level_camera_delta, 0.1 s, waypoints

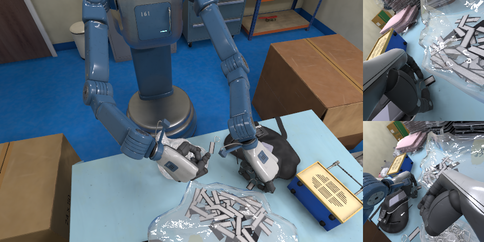R 86 743 449, 66 50 57, 49 29 -82, 0, tips 30 63 114, 25 67 177, 9 62 106, -14 57 94, -32 55 84. L 285 881 403, 0 100 -1, -73 1 68, 18, tips 24 -39 154, 24 -95 156, 9 -62 106, -14 -57 94, -30 -55 85. Camera 1628, -1 77 64, 100 1 0

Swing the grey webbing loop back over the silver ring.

R500500499499501500500t501501500i500501501m500500500r500500500l500500500 L500501500500500500498t500498500i500501501m500500499l500500500
